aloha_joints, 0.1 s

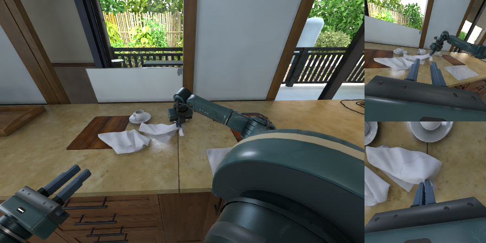R joints 37 63 -29 89 -127 83 43, 518 -500 101, 33 -20 -92, -53 -85 -1, 4. L joints 49 41 -70 118 -137 6 17, 435 -51 220, 37 -93 0, -93 -37 1, 29. Torso joints 480. Head -47 34. Camera 90 -65 527, 56 -61 -55, -73 -68 0
[0.856, 0.714, -1.223, 2.062, -2.392, 0.106, 0.291, 0.26, 0.651, 1.098, -0.505, 1.550, -2.223, 1.456, 0.755, 0.03, 0.480, -0.825, 0.587]

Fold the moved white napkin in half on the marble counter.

[0.856, 0.714, -1.224, 2.061, -2.391, 0.105, 0.291, 0.26, 0.742, 1.119, -0.490, 1.598, -2.205, 1.548, 0.741, 0.05, 0.480, -0.825, 0.587]
